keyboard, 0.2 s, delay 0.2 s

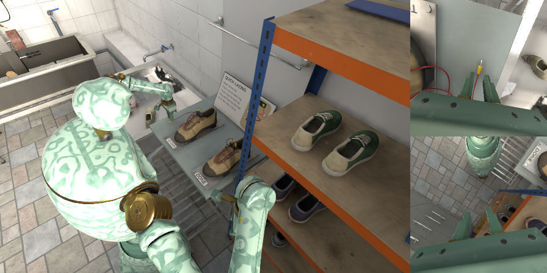R 75 686 245, -17 99 2, 14 0 99, 34. L -238 947 1017, -1 100 0, -59 0 81, 21. Base. Camera 974, -1 74 67, 100 2 0

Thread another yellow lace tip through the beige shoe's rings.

L> f5 s1
